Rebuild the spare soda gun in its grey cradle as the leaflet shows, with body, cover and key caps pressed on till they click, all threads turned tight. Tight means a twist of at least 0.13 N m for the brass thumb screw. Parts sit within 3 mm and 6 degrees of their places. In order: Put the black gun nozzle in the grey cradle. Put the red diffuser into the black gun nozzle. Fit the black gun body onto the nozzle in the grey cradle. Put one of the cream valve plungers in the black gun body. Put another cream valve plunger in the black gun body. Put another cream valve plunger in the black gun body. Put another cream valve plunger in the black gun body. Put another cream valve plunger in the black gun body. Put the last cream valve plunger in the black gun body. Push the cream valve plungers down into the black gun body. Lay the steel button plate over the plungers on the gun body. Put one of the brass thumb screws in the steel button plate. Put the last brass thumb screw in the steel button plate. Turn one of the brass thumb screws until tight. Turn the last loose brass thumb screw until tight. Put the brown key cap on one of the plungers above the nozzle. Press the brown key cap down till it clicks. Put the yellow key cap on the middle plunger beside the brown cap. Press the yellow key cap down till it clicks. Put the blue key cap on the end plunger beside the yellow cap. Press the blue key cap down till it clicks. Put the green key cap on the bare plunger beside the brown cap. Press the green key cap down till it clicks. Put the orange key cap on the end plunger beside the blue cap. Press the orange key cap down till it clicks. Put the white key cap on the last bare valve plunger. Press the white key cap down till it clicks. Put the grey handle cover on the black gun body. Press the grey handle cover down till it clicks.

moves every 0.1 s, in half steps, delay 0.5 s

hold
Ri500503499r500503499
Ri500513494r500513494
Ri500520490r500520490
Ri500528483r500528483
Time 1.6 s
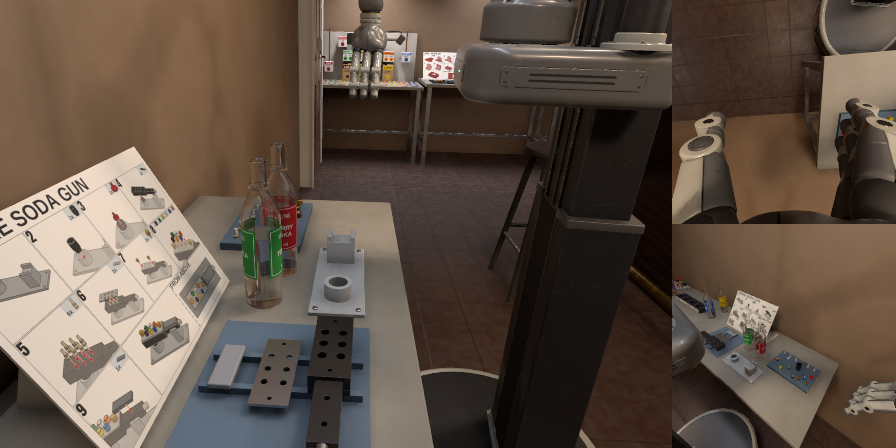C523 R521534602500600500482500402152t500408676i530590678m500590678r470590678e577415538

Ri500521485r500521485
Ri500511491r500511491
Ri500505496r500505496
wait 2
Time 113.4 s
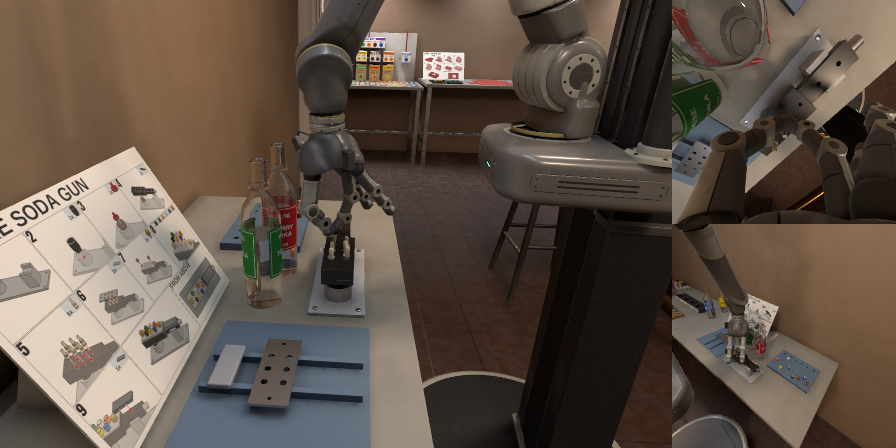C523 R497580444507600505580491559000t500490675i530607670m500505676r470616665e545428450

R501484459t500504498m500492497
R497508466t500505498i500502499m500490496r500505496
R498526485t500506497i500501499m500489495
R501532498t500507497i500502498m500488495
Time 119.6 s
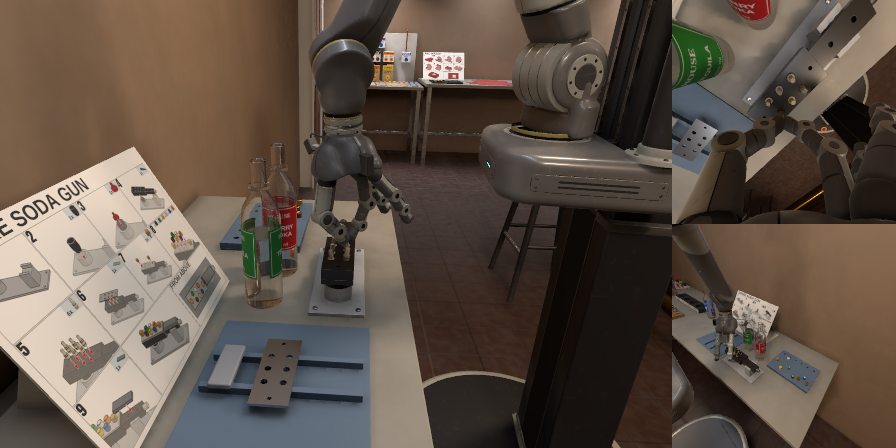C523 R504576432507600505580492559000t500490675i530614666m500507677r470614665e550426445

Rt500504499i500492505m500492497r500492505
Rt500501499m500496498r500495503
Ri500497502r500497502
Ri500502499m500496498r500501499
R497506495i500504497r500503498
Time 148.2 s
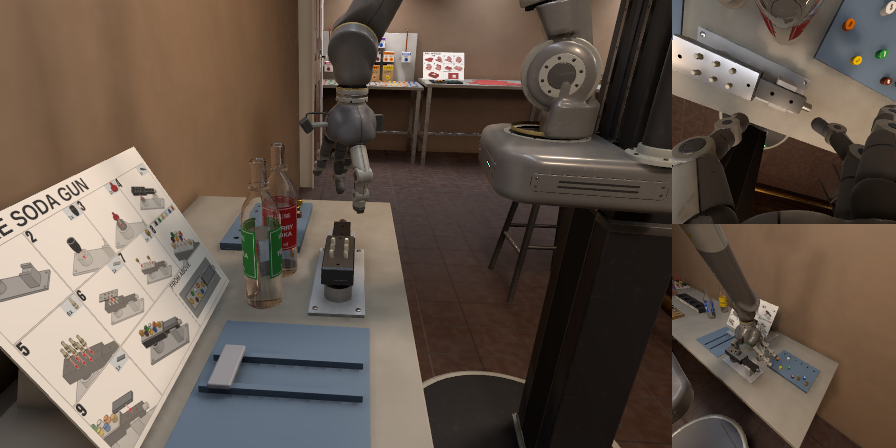C523 R505571469500600501468499595086t500439676i530622660m500549678r470621660e561420467

R468520564502466501500t500512500e476526547
R468520562500466500500t500512500e476528547
R470522562499466502500t500504500m500499500
R468524562501466502500t500505499i500501499m500491498r500502498
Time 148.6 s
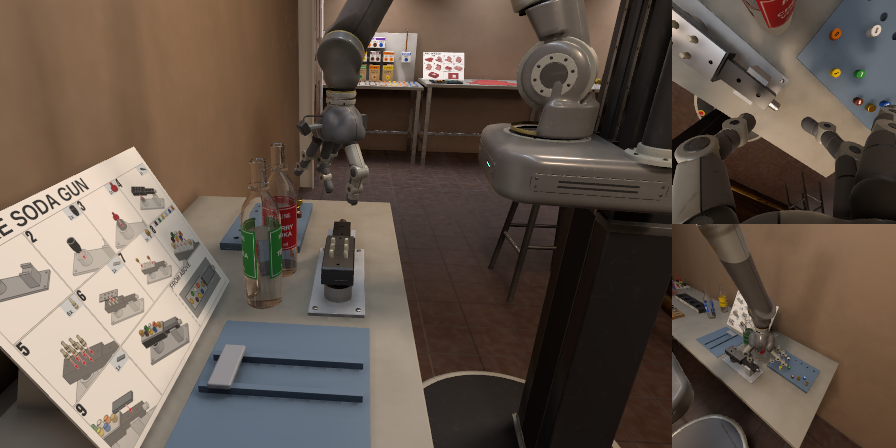C523 R499575486499600501441499581059t500450676i530622660m500533678r470621660e556424477

R468524562502466501500t500504500i500503497m500499500r500503497
R468522562500466500500t500505500
R467522566499466502500t500505500r500504496
R468524570501468502500t500503500i500505496r500503497
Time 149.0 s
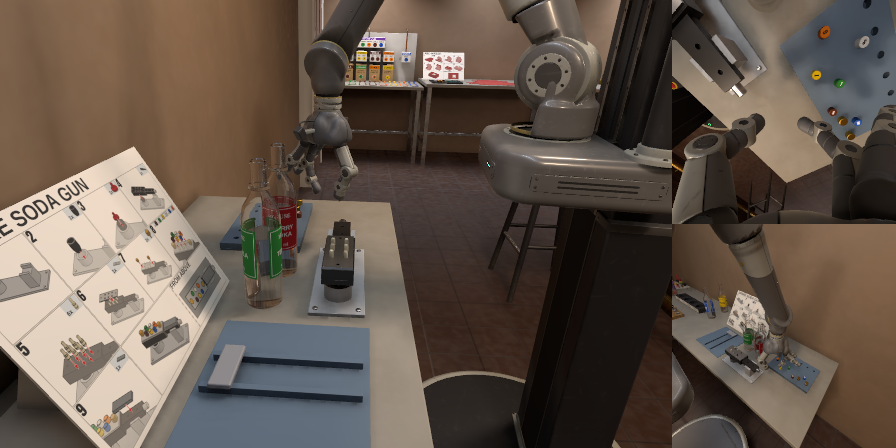C523 R492579501499600501421499562042t500463676i530622660m500529678r470621660e550430488

R467526572502468501500m500501500
R466526576500474500500i500503497r500503497
R468526578500482500500r500503497
R477524568501490502500r500503497
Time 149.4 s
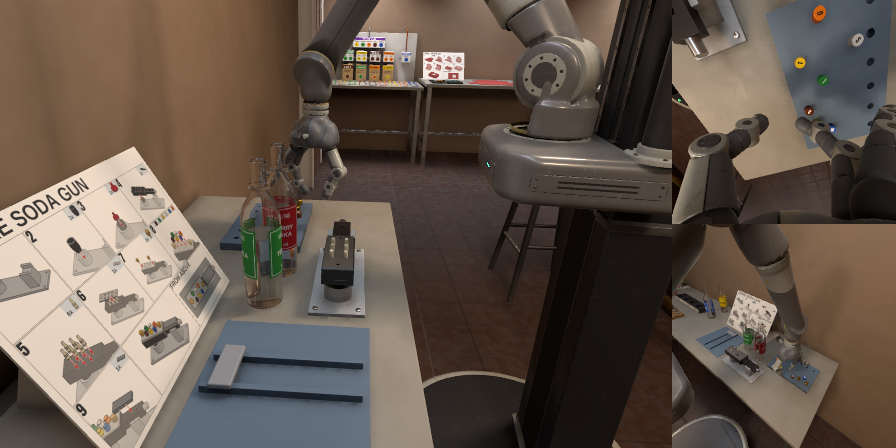C523 R485585515499600500408499538036t500467676i530621660m500527678r470620661e546438499

R484518550501496502500r500503497
R492512529r500503497
R496508513
R498504506r500505496
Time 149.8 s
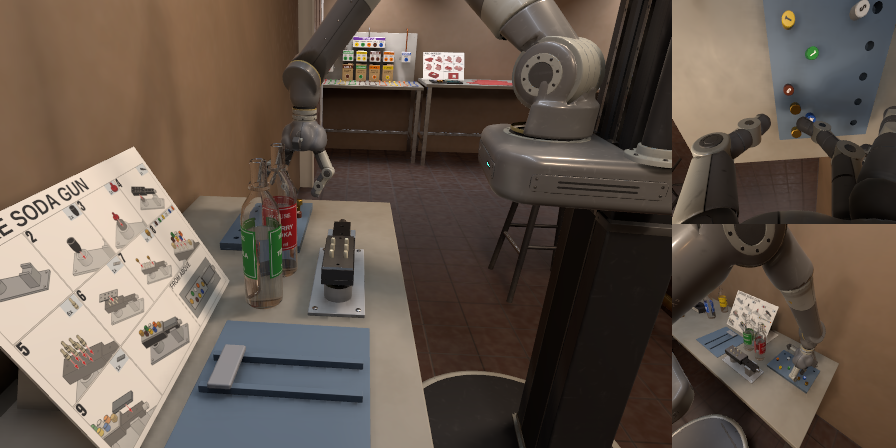C523 R477590531499600500401499517035t500470676i530625657m500528678r470619662e543448511

hold
Rr500505496
Rr500505496
Rr500504496
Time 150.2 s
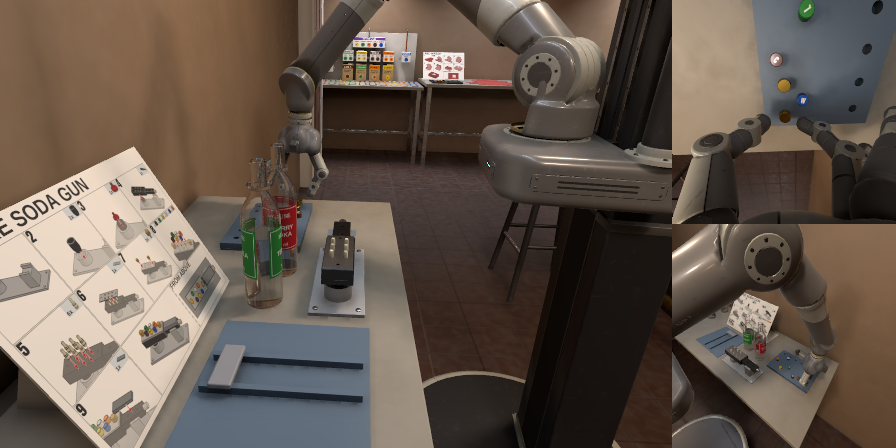C523 R474594541499600500401499513035t500470676i530625656m500528678r470616664e541455517

hold
Rr500504496
hold
hold
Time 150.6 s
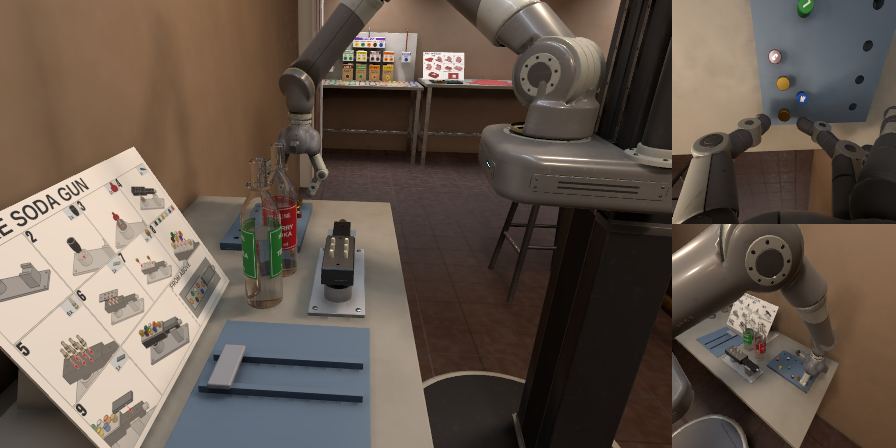C523 R474595541498600500401498514035t500470676i530625656m500528678r470621660e541456517

R501510498t500505500m500495500r500504496
R499520498
R498522499t500505500m500495500
R500518500t500505500m500495500
R500512500t500505500m500495500r500504496
R498508499t500505500m500495500
Rt500505500m500495500
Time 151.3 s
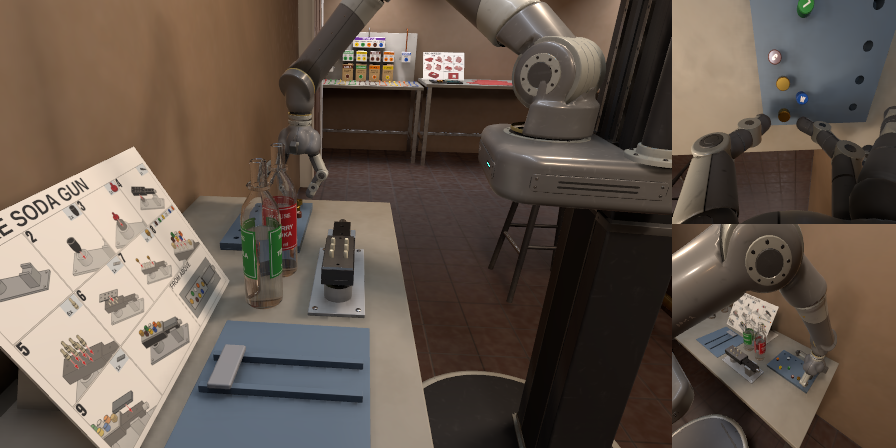C523 R474595541498600500401498514033t500470676i530625656m500527678r470621660e540456517

R500502500t500505500m500495500
Rt500502499i500499501m500495498
Rt500507497i500494505m500487494r500502499
Rt500512495i500493506m500479491r500498502
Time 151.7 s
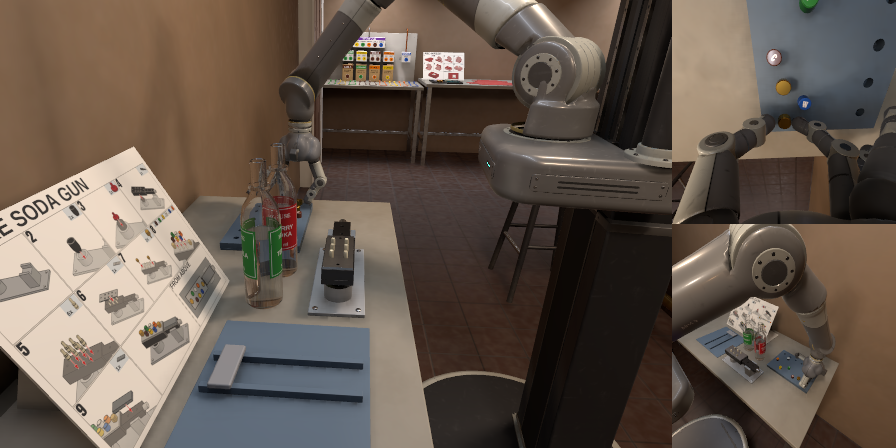C523 R474600541498600500401498514021t500477676i530625656m500520678r470620661e539459518

Rt500513495i500493506m500479491r500494505
R501498498t500514495i500492506m500479491r500492506
R500494500i500492506r500492506
R500488500i500492506r500494504
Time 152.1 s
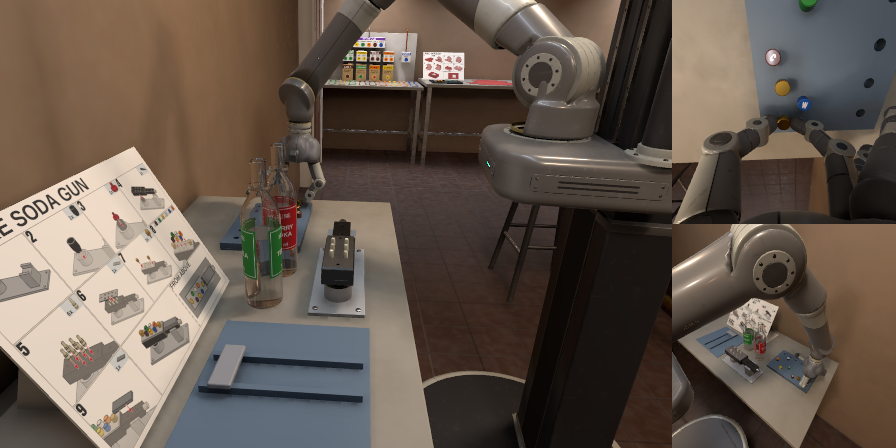C523 R473600541498600500401498514015t500480676i530625656m500518679r470620661e538459518

R500484500i500492505r500494504
R500480500i500492505r500495503
R500476500i500492505r500495503
R503474497i500492504r500496503
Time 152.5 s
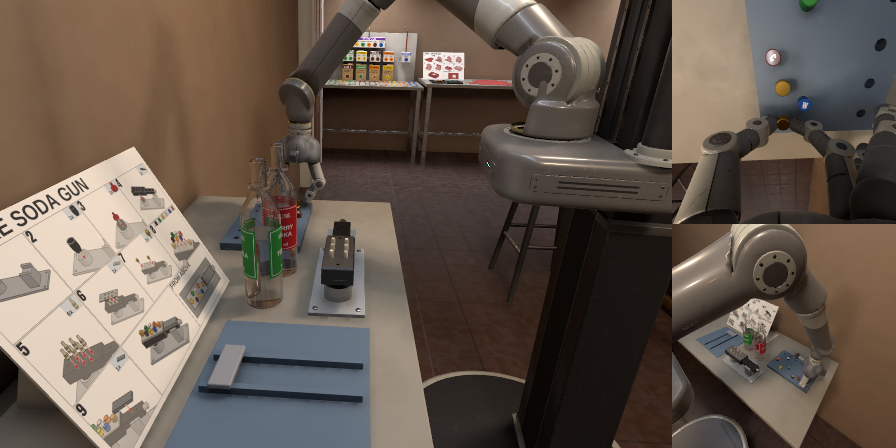C523 R474600541498600500401498514013t500480675i530617664m500516678r470615665e538459518

R513476485500496500500r500496502e518480497
R524478473500488500500r500498501
R534480460500468500500i500496502r500501499
R540482445501448498500i500496502r500499501
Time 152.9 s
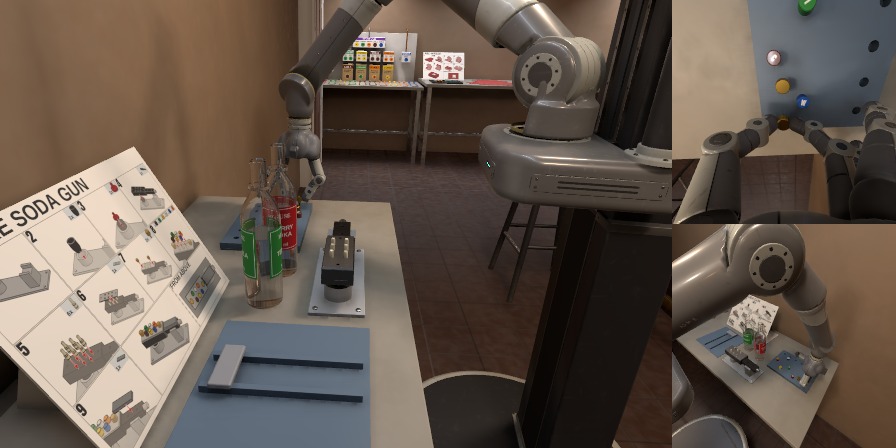C523 R474597541498600500401498514013t500480675i530606670m500516678r470608670e540457517

R541484441501438498500
R539484442500434500500
R535484441500432500500r500502499
R531484440500432500500
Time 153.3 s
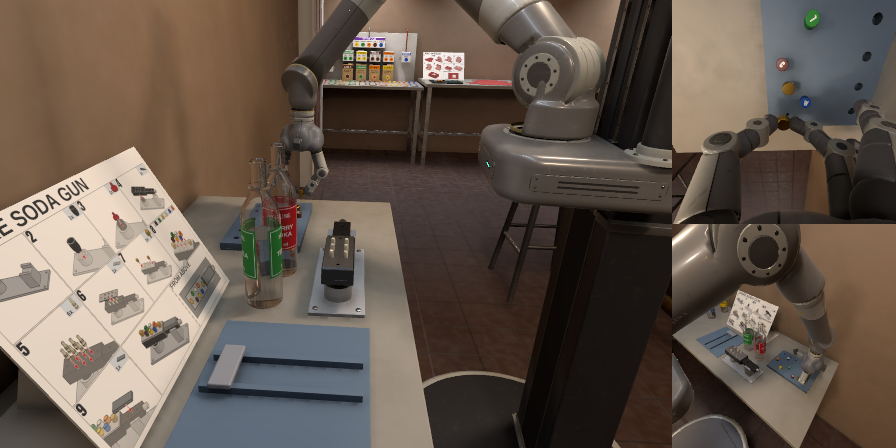C523 R476592538498600500400498509013t500480675i530598675m500516678r470602673e543452516

R529484440500432500500r500504497
R527484439501432498500
R525482439501432498500
R523482434498432499500e524484494
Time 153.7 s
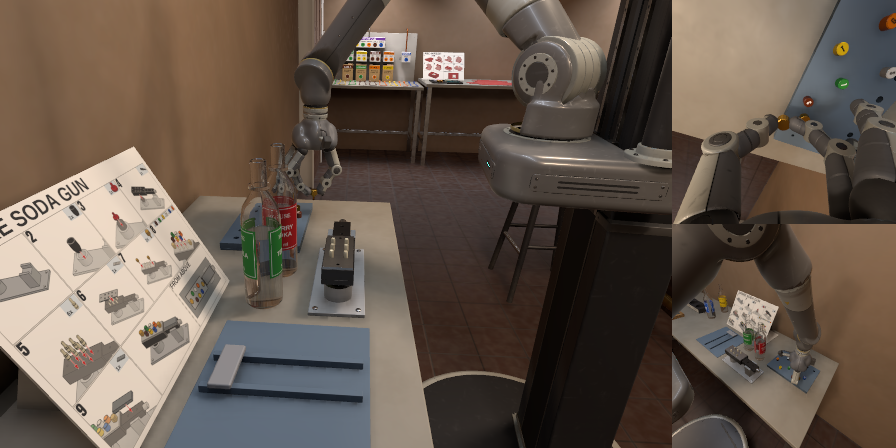C523 R485588525498600500407498464013t500480675i530595676m500516678r470602674e550444513

R524480430498432499500e523484492
R524480422500436500500e517480482
R521476404500458500500
R520476389498482499500
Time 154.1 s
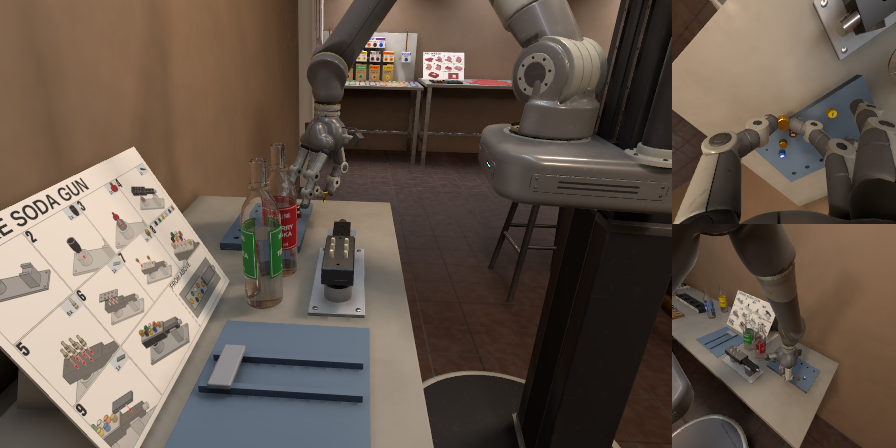C523 R491585514498600500433498426012t500480675i530595676m500516678r470604673e556438509

R516478384498494499500
R509482384
R505492391
R500502402
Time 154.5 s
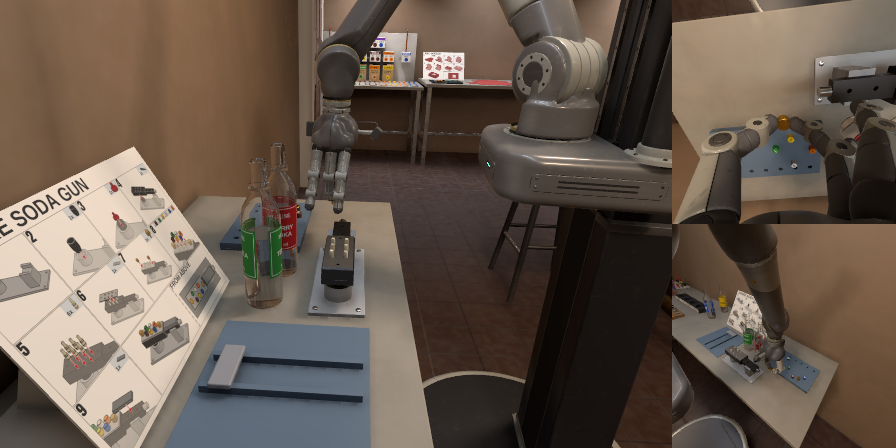C523 R497580498498600499480499402012t500480675i530595676m500516678r470601675e560434506

R497510422
R497514445
R498514470
R499512487
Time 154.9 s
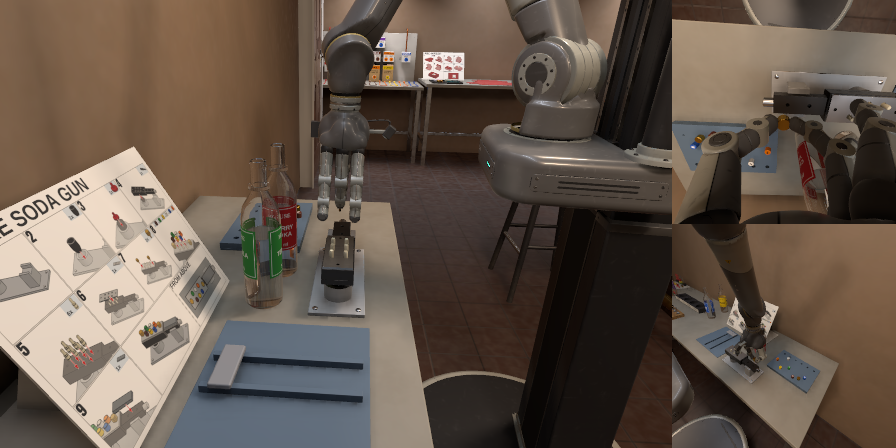C523 R501575471498600499495499400012t500480675i530595676m500516678r470601675e559428494

R499506496
hold
hold
hold
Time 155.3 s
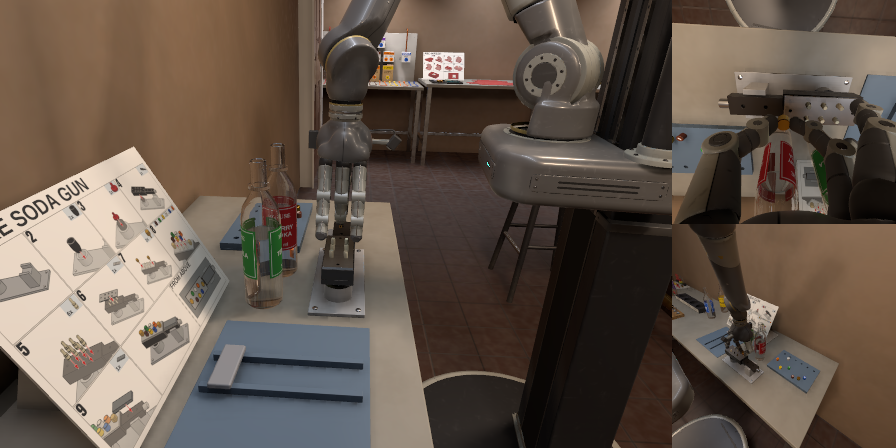C523 R501577453498600499495499400012t500480675i530595676m500516678r470601675e552429486

hold
hold
hold
R502504501501500498500
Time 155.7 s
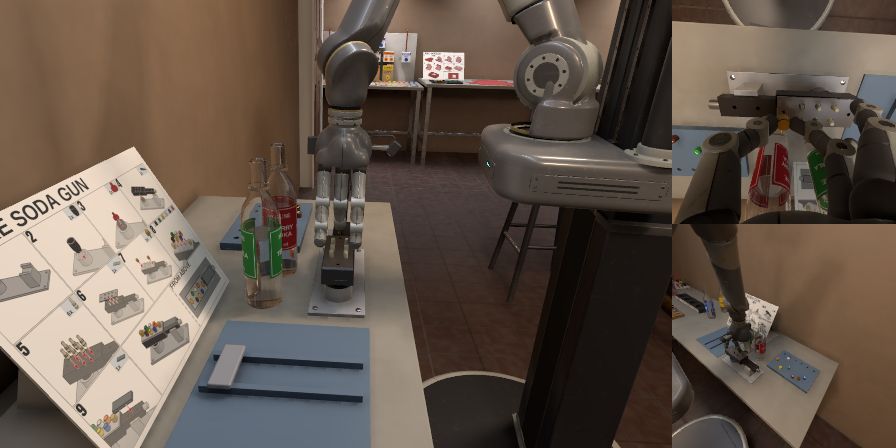C523 R501578451498600498495498400012t500480675i530595676m500516678r470601675e550430486

R502508499501500496500
R502508499
R500508500
R500508500
R500506500
R500506500
R502508501
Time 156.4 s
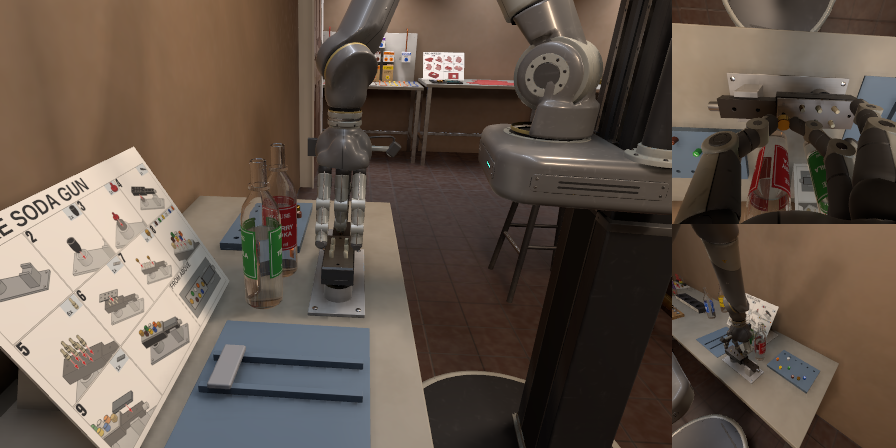C523 R501579451500600499495499400012t500480675i530595676m500516678r470601675e549430486

R500508500
R500504500
R500502500
hold
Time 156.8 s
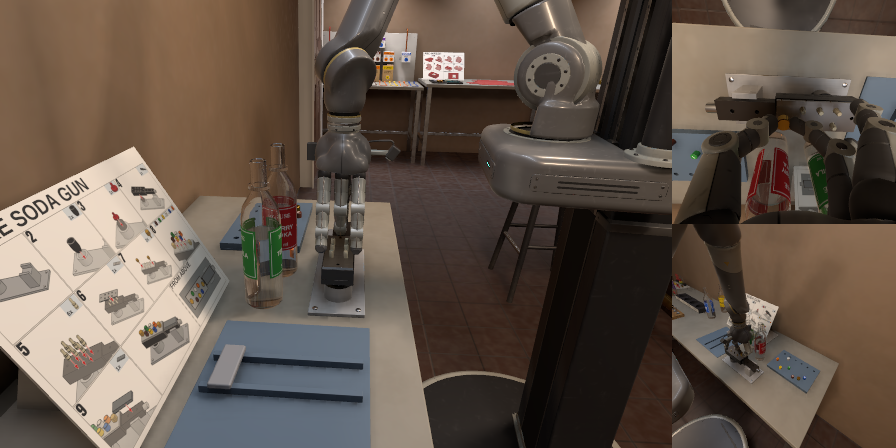C523 R501581451500600499495499400012t500480675i530595676m500516678r470601675e547431486

hold
R500498500t500511496m500485494r500506497
R500496500t500504499m500495499r500502499
R500494500t500499500m500501500r500499500
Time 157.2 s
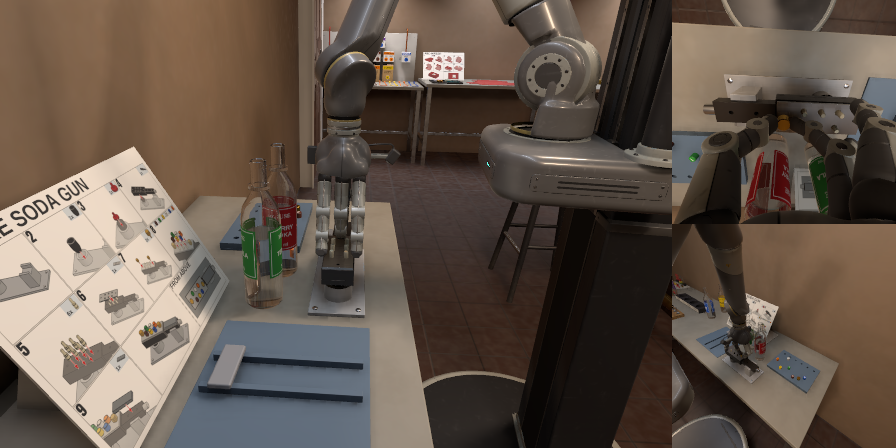C523 R501582451500600499495499400012t500480675i530595676m500516678r470601675e546432486

R500492500t500498500m500502500
R500486500t500497499m500502499r500498501
R501478502t500496499m500503499
R504472514t500492500i500515492m500509500r500512493e528488510
R508468531i500519489r500515490e541484516
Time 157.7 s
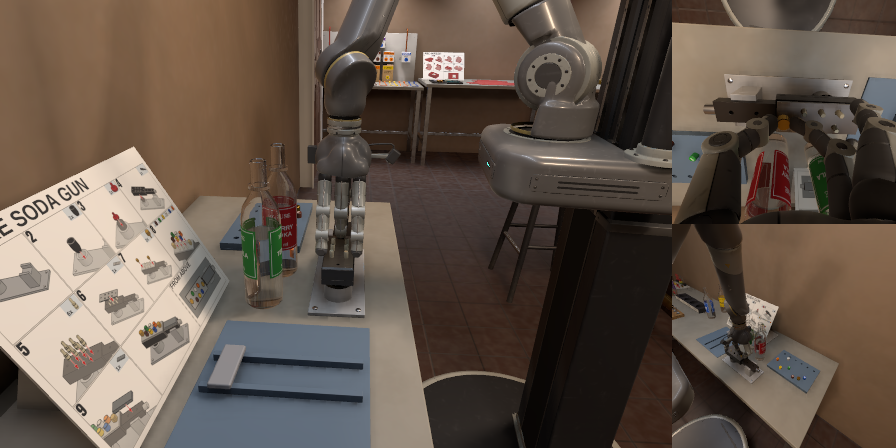C523 R501582451500600499495499400013t500480676i530595676m500517678r470604673e546432486

R509472563i500519489r500511493e550484522
R511482588i500516489r500512491e550490530
R507496602i500511491
R499510608i500507494r500509492
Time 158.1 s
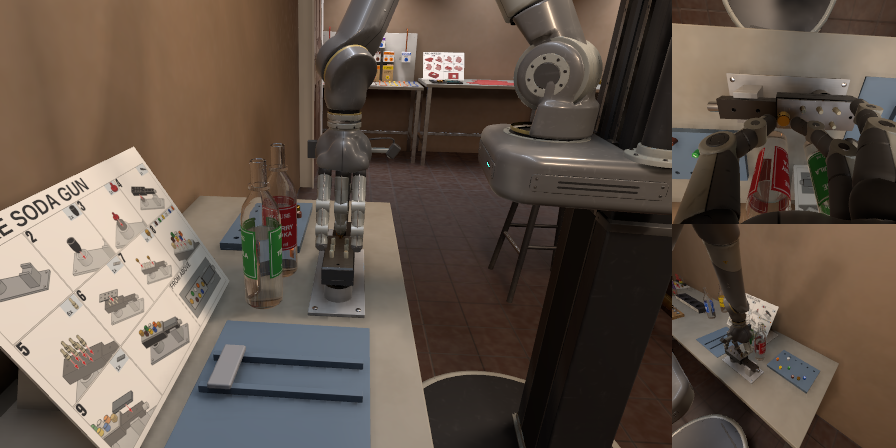C523 R501579451500600499495499400019t500477675i530595676m500520678r470601674e549430486

R489520607501502498500i500505496r500506495
R484526601502506499500
R480528588502518501500
R477524575502530501500
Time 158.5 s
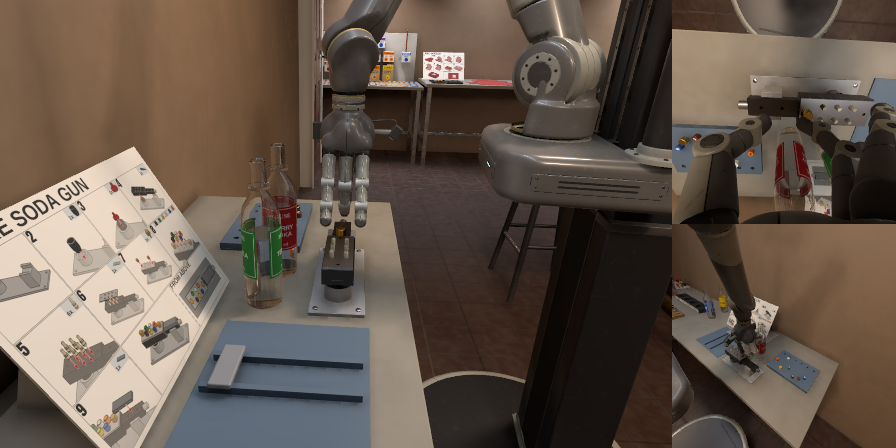C523 R503573464500600499495499400033t500471676i530617663m500527678r470615665e559427491

R474522563502536501500
R474520555502536501500
R473518551502536501500
R471518550501536502500
